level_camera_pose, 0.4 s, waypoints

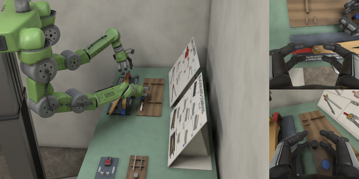R 13 999 1695, 41 46 79, 89 -1 -46, 29, tips 18 -23 147, 18 23 147, -18 23 147, -18 -23 147. L -76 945 1829, 31 95 -7, -21 0 -98, 40, tips 18 28 130, 18 -28 131, -18 -28 131, -18 28 131. Base. Camera 1035, -2 51 86, 100 4 0
R503750674541546579589499454029t500500500i500500500m500500500r500500500 L481736707531595493479500402040t500500500i500500500m500500500r500500500 B500500500

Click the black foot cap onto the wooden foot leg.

R503752674541546579589499454029t500500499 L481736707531595493479500402041
